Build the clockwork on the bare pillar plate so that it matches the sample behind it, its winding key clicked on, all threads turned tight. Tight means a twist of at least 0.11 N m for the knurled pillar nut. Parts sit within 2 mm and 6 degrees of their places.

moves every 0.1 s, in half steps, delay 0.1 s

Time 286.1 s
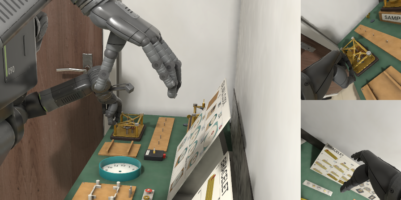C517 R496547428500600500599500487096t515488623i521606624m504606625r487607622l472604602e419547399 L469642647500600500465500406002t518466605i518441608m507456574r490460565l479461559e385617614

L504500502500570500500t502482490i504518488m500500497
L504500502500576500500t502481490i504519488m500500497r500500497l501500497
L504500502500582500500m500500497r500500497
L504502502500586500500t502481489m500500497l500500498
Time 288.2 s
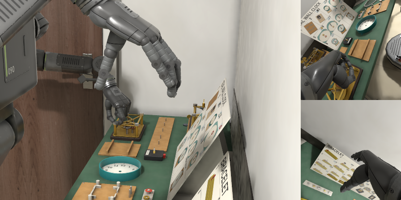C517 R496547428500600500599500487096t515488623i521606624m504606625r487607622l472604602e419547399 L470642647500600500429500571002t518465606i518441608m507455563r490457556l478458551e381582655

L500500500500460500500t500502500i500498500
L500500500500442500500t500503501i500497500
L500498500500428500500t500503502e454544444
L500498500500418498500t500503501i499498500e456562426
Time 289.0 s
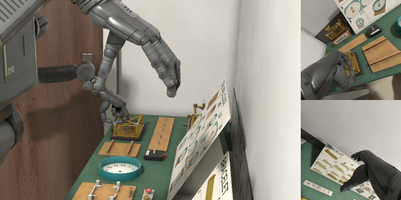C517 R495547428500600500599500487096t515488623i521606624m504606625r487607622l472604602e419547399 L469642647501600500402501481007t518469606i518437608m507456566r490458557l478459552e369600631

L502500500500398500500m500500506r500502507l501501504
L500500500500400502500t499501500m500499504l500500502
L500500500500404502500m499499503l500500502e563558435
L500500500500410502500i500501500r500500502e560536471
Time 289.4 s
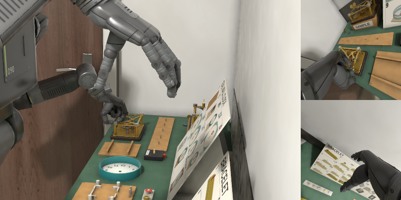C517 R496547428500600500599500487096t515488623i521606624m504606625r487607622l472604602e419547399 L469642647501600500435500424008t517469606i518436608m507456573r490460564l478460556e379615613

L500500502502418502500r500500502e556522498
L500502502500432502500m500500501l501500502e557522494
L502500502500444502500
L502500500500466502500
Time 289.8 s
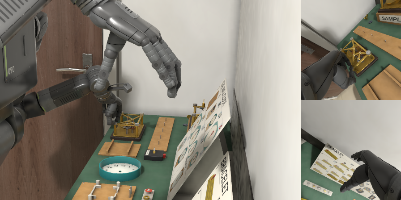C517 R496547428500600500599500487096t515488623i521606624m504606625r487607622l472604602e419547399 L469642647501600500474501404008t517469606i518437608m506457574r490460566l478460558e386618612

Ll500501501
hold
hold
hold
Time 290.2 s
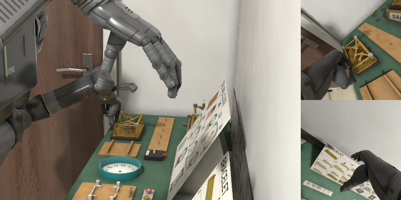C517 R496547428500600500599500487096t515488623i521606624m504606625r487607622l472604602e419547399 L469642647500600501484501401008t517469606i518437608m506457574r490460566l478461560e391621609

hold
Lt500495500i500505500
L502502500500502500500
L500502500500510500500
L500502502500520500500t500503500i500503500
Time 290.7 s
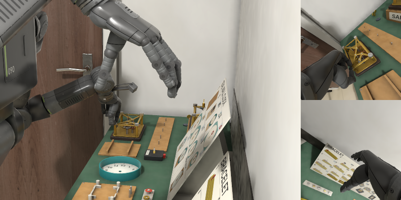C517 R496547428500600500599500487096t515488623i521606624m504606625r487607622l472604602e419547399 L469642647500600501483501401003t517466606i518440608m506457574r490460566l478461560e391620610

L500500502500528500500t501496497i501507496m500500499r500500499l501499499
L502500502500534500500t502488493i503514491m500500497r500500497l501500497
L502500500500540500500t502481489i504518487
L502500500500546500500m500500497r500500497l501500497e453468538
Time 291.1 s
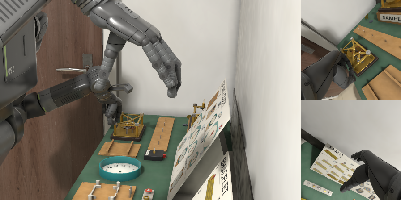C517 R496547428500600500599500488096t515488623i521606624m504606625r487607622l472604602e419547399 L469642647500600501467501406002t518466605i518441608m506457573r490460565l479461559e386618612

L502500500500548500500t503481489i504519488m500500497r500500497l501499497
L502500502500550500500m500500497
L502500502500554500500m500500497r500500497l500500498
L502502502500554500500m500500497r500500497l500500498
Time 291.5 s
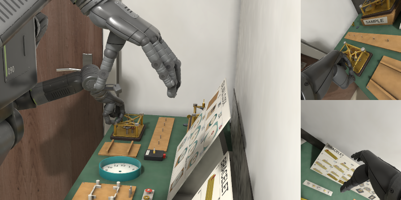C517 R496547428500600500599500487096t515488623i521606624m504606625r487607622l472604602e419547399 L469642647500600501435501424001t517466606i518441608m506457569r490460561l479460555e375609623

L502502500500556500500
L502502500500556500500i504519487m500500497r500499498l500499498
L502502500500556500500
L504502500500556502500
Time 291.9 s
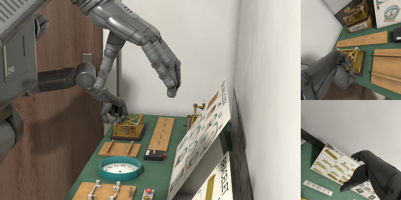C517 R495547428500600500599500487096t515488623i521606624m504606625r487607622l472604602e419547399 L469642647501600500412501453001t517465606i518441608m506456565r490460558l479460552e369598633

L504502500500554502500m500499498r500499499l500499499
L502502500500552500500e500440552
L502502500500550500500e501464532
L502502500500548500500m500499499r499499499e507486515
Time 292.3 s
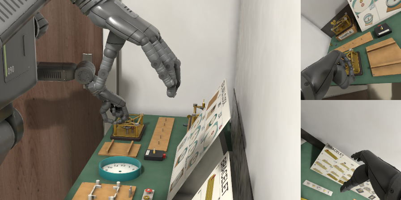C517 R496547428500600500599500487096t515488623i521606624m504606625r487607622l472604602e419547399 L470642647501600500401501488002t517465606i519441608m506456563r490459557l478459551e368586644

L502502498500544500500e509500507
L502502498500540500500e511502507
L502502498502534500500r500499499
L502502498502528502500e511502507
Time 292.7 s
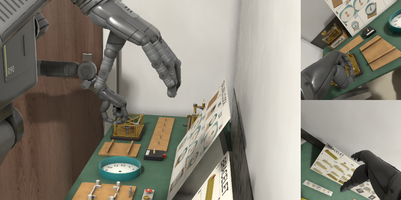C517 R496547428500600500599500487096t515488623i521606624m504606625r487607622l472604602e419547399 L470642647501600500401501514002t517465606i519441608m506455562r490458557l478459551e369586645

L502502498500518502500
hold
hold
hold
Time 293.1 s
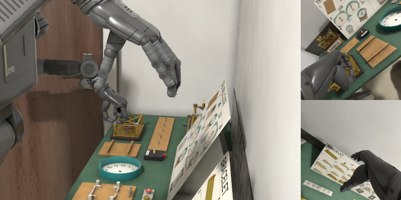C517 R496547428500600500599500488096t515488623i521606624m504606625r487607622l472604602e419547399 L470642647501600500404501527002t518466606i519441608m506455562r490458556l478459551e371586646

L502502498500514500500
L502502498500526500500
L502502498500522500500
hold
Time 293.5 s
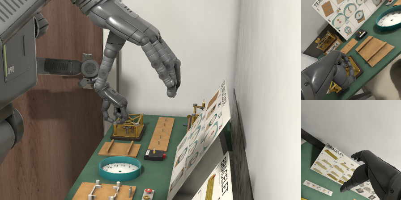C517 R495547428500600500599500487096t515488623i521606624m504606625r487607622l472604602e419547399 L470642647501600500407501536002t519466606i519441608m506455562r490458556l478459551e373584649

hold
L500502498502502502500
hold
hold
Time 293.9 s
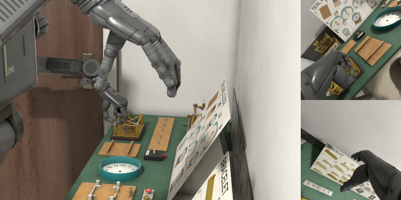C517 R496547428500600500599500487096t515488623i521606624m504606625r487607622l472604602e419547399 L470642647501600501408501539003t519466606i518441608m506455562r490458556l478459551e373584649

L500502498500514502500
L502502498500528502500
L502502496500538502500
L500502496500540500500
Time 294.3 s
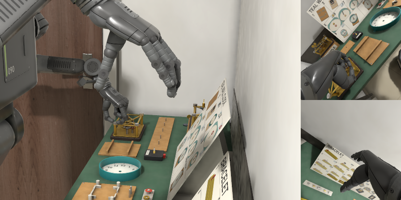C517 R496547428500600500599500487096t515488623i521606624m504606625r487607622l472604602e419547399 L470642647501600501413500549003t520466606i518441608m506455562r490458556l478459551e376583652

L500502496500540500500
L500502496500538502500
L500502496500526502500
Lt498481489i504520486
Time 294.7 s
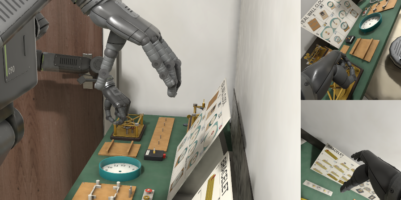C517 R496547428500600500599500487096t515488623i521606624m504606625r487607622l472604602e419547399 L471642647501600500428500569003t521466606i518441608m506455562r490458556l478459551e381581655

hold
hold
Lt498490495i502511494
L498500498500498502500t501500500i500501500
L498500498500476502500t500501500i500499500
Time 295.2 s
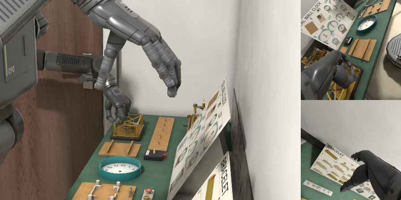C517 R496547428500600500599500487096t515488623i521606624m504606625r487607622l472604602e419547399 L471642647501600500429501571003t521466606i518441608m506455562r490458556l478459551e381581655

L498500498500452500500t501502500i500498500
L498500500500426500500t500503501i500497500e448544444
L498500500500408500500t501504501i500497500e446560425
L500500500500398500500t500501500e455572412
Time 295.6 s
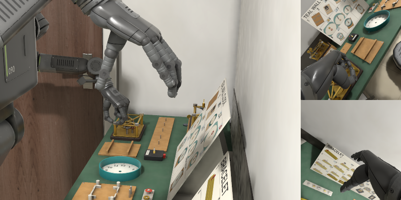C517 R496547428500600500599500487096t515488623i521606624m504606625r487607622l472604602e419547399 L470642647500600500409500541007t522469607i518439609m506455562r490458556l478459551e372588646

L500498500500394498500t499500499i500498499m500501503r500501502l500501502
L500498500500394500500t497499499m500501506r500503503l500501504e497594389
L500498500500398500500t497500500r500502506l500501503
L502498500502412500500t497500500m500500506r500501504l501501505
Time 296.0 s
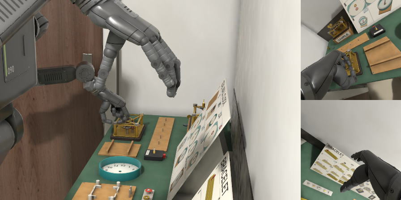C517 R495547428500600500599500487096t515488623i521606624m504606625r487607622l472604602e419547399 L469642647501600500404500473008t520469606i518436608m506456566r490460558l478460554e370605626

L502500500502428500500m500500506r500500503l501501504
L502500502500458502500i500501500r500500502l501501504
L502502502500482502500m500501503r500500502l500500502
Lr500500502l500500502
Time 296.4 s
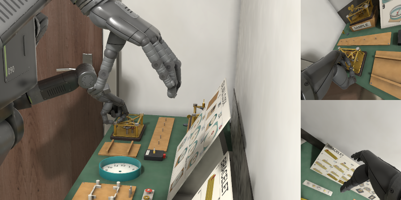C517 R496547428500600500599500487096t515488623i521606624m504606625r487607622l472604602e419547399 L469642647501600500422501437008t518469606i518436608m506456573r490460563l479461558e376613615

Lm500500501r500500502
Lr500500502
Lt499495500i500505500
hold
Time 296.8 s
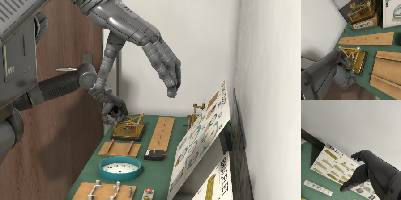C517 R496547428500600500599500487096t515488623i521606624m504606625r487607622l472604602e419547399 L469642647501600500423501436006t518469606i518438608m506456574r490460565l478461560e376613615

L500502500500506500500t500496500i500505500
L500502502500516500500t500502500i500501500
L502502502500526500500t501495497i501507496m500500499r500500499l501500499
L502500502500534500500t502487492i503514491m500500497r500500497l501500497
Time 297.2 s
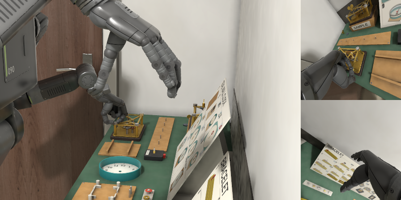C517 R496547428500600500599500487096t515488623i521606624m504606625r487607622l472604602e419547399 L469642647501600501418501443003t517467606i518441608m506456574r490460566l479461560e374611618

L502500500500540500500t502481489i504518488
L502500500500546500500m500500497r500500497
L504500500500548500500t501481489i504520488m500500497r500500497l501500497
L504500498500550500500i504520487m500500497
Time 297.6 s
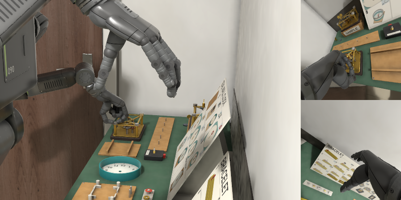C517 R495547428500600500599500488096t515488623i521606624m504606625r487607622l472604602e419547399 L469642647501600501405501470001t520465606i518441608m506456570r490460562l479461557e370603628

L504500498500550500500m500500497r500500497
L504502498500550502500t500481488m500500497r500499497l500500498
L502502498500548502500
L502502496500544500500m500500497r500499498l500500498
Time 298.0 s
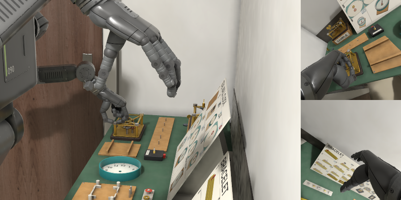C517 R496547428500600500599500487096t515488623i521606624m504606625r487607622l472604602e419547399 L470642648500600500400500502002t521466606i518441608m506456567r490460558l479461554e369593639

L502502496500540500500
L502502496500534500500m500500497r499499498l500499498
L500502496500526500500
L500502496
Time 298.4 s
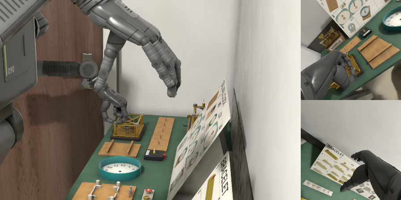C517 R496547428500600500599500487096t515488623i521606624m504606625r487607622l472604602e419547399 L470642648501600500403501524002t522466606i518441609m506456563r490459557l478460552e371587646

Lt496481488i504520486m500499499r500498499l500499499
hold
hold
L500502496500516502500
L500502496500528502500
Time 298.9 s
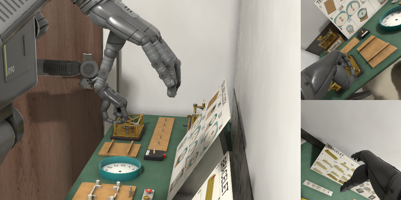C517 R496547428500600500599500487096t515488623i521606624m504606625r487607622l472604602e419547399 L470642647501600500404501529002t522466607i518441609m506455562r490457556l478459551e371586647

L502502498500524502500
L500502498
L500502498
hold
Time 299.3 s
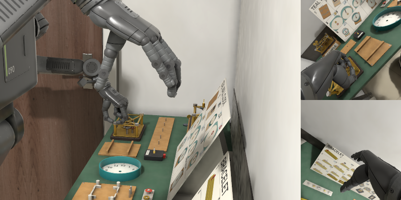C517 R496547428500600500599500487096t515488623i521606624m504606625r487607622l472604602e419547399 L470642647501600500408501538002t522466607i518441609m506455562r490457556l478459551e373584649

hold
Lt497490494i502511493
L500500498t500500501i500501500
Lt500501500i500499500
L500496498t500502500i500498500
L500486500t500503500i500497500
L506474502t500504500i500497500e501512492
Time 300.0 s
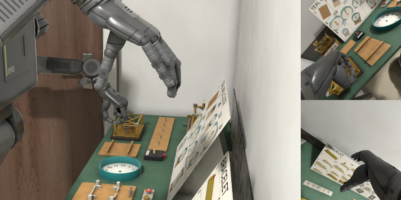C517 R496547428500600500599500487096t515488623i521606624m504606625r487607622l472604602e419547399 L470642647500600500408500539004t522467607i518440609m506455562r490457556l478459551e373584649

L525472514500494500500t498508500i499491499m500501504r500501504l500500502e519528491
L548478526500484500500t497509499i499490499m500501506l500501503
L573488542500474500500t496507500m500499507r500502507l501502506
L590494551502468500500m500500506l500501504
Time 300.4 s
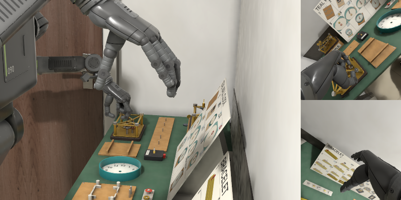C517 R495547428500600500599500487096t515488623i521606624m504606625r487607622l472604602e419547399 L475637650500600500405500532017t519475606i517431608m506456567r490458559l478459553e379588649

L600498558502462500500m500500506r500500504l500500502
L604498560500456500500r500500502l500500502
L605498562500452498500r500500502
L607496563500448498500
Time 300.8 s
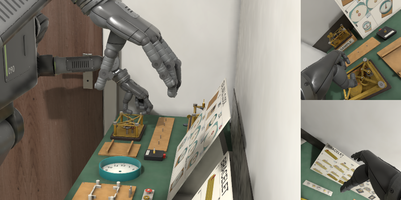C517 R496547428500600500599500487096t515488623i521606624m504606625r487607622l472604602e419547399 L494637662500600500400500506020t517477607i517428608m506456573r490459564l478460557e397590654

L604498560502448498500t499500500r500500502l501500502
L604498560502448500500r500501501
L604500558502450500500
L606500560500452498500
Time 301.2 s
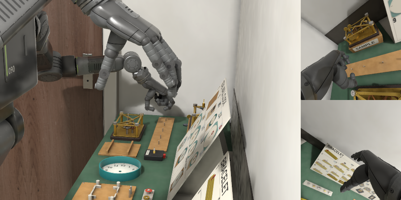C517 R496547428500600500599500487096t515488623i521606624m504606625r487607622l472604602e419547399 L512637672500600500403500476020t517477607i517428608m506456574r490459566l479461559e412590655

L600512558500456498500
L592526553500460498500
L571540538502470500500
L546546522502478500500
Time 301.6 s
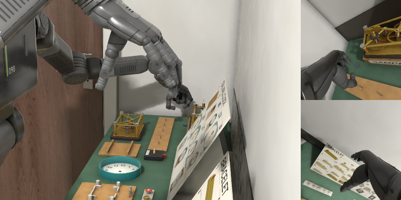C517 R496547428500600500599500487096t515488623i521606624m504606625r487607622l472604602e419547399 L534640685500600499416500446020t516477607i517428608m506456574r490460566l479461559e440591648

L521540508502488500500
L508526501502492498500
L500512498
hold
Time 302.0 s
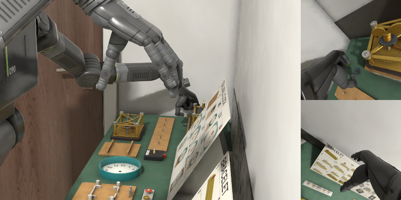C517 R496547428500600500599500487096t515488623i521606624m504606625r487607622l472604602e419547399 L538646687500600500421500439020t516477607i517428608m506456574r490460566l479461559e445592645

hold
hold
hold
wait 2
L496496498
